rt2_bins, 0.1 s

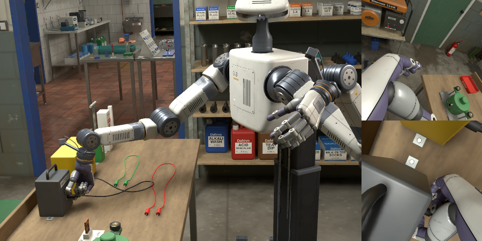R 764 -140 52, 59 52 -62, -31 -57 -76, 12, tips 17 29 107, 17 69 108, 7 44 66, -10 41 58, -22 41 53. L 326 492 426, 73 -44 -52, -46 -88 11, 96, tips 15 12 123, 21 -106 124, 4 -106 125, -13 -107 122, -28 -104 102. Base. Camera 949 1422 782, -36 -89 -29, -92 38 -4

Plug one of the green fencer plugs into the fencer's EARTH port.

0 128 128 128 128 128 128 220 128 128 128 128 128 128 128 128 128 128 128 128 129 127 131 128 128 128 128 128 128 0 128 128 128 128 128 128 128 128 128 128 128 128 128 128 128 128 128 128
